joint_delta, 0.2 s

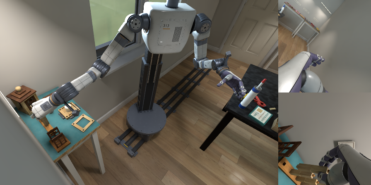R joints 16 39 22 77 -19 -80 8, 421 -749 164, -46 -44 -77, 64 -77 6, 12, tips 15 32 124, 24 59 126, 6 59 125, -10 40 59, -21 40 53. L joints -7 23 -1 134 11 -40 99, 528 206 319, 69 -71 -13, -72 -69 -1, 96, tips 15 12 123, 21 -106 124, 4 -106 125, -13 -107 122, -28 -104 102. Torso joints 802. Base. Camera 971 -423 815, -68 21 -70, 22 97 8

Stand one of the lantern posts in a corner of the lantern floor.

R449500539595517447473488t501512497i499494498m500494497r500500499l500501499 L499500500501500500500500 B500500500
